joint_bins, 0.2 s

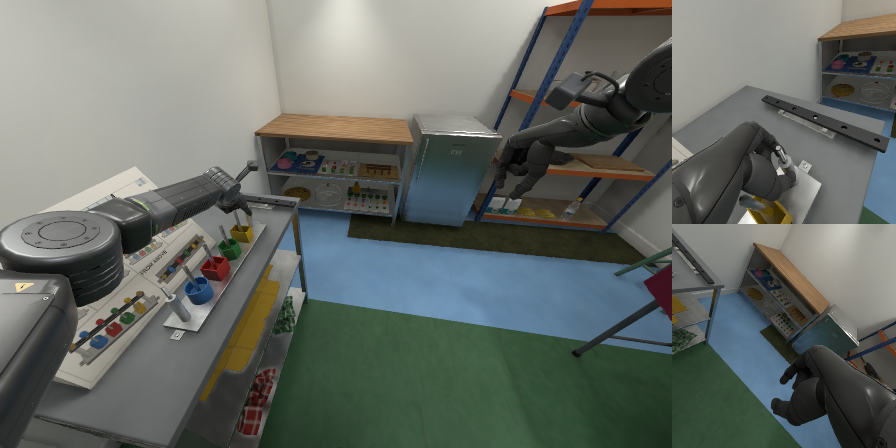R joints 141 71 -104 103 -89 82 -148, 474 -371 323, 0 0 -100, 100 0 0, 12, tips 14 28 125, 15 66 126, 6 43 74, -10 41 66, -22 39 60. L joints 99 17 -114 40 77 -46 86, 784 229 85, 26 -27 -93, -74 -67 -2, 6, tips 15 -32 124, 16 -61 125, 7 -45 63, -10 -42 56, -22 -42 51. Torso joints 228. Base. Head -6 33. Camera 134 -10 528, 78 -8 -62, -10 -100 1

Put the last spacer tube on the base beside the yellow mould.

128 128 128 128 128 128 128 31 128 128 128 128 128 128 128 128 128 128 128 128 128 128 128 128 129 127 130 126 129 131 0 128 128 128 128 128 128 128 128 128 128 128 128 128 128 128 128 128 128 128 128 128
